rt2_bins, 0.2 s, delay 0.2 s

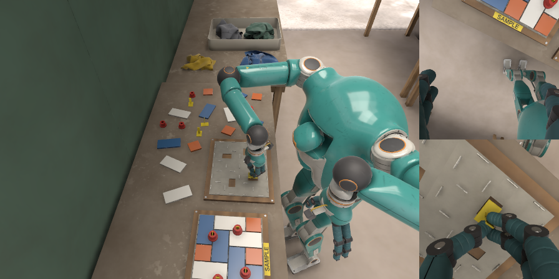R 348 -31 74, -4 -10 -99, -32 94 -9, 0, tips 0 -6 145, 12 5 146, -12 3 145. L 322 346 285, 0 0 -100, 0 -100 0, 126, tips 0 75 145, 12 -74 147, -12 -74 147. Base. Camera 677 599 995, -17 -67 -72, -95 29 -5

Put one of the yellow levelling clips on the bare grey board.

0 128 127 122 130 130 128 254 128 128 128 128 128 128 128 128 128 128 128 128 128 128 128 0 128 128 128 128 128 128 128 128 128 128 128 128
